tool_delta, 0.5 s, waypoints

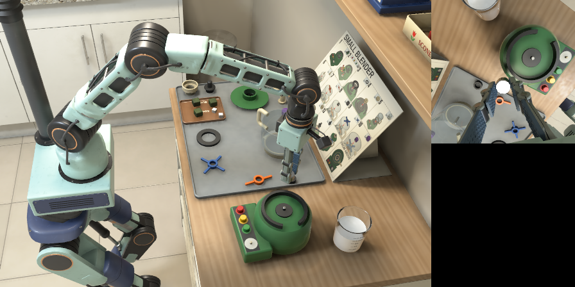R 201 920 842, 0 100 1, -56 0 -83, 28. Base. Camera 1080, 0 70 72, 100 0 0

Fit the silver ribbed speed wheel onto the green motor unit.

R501627492500499435472 B500500500
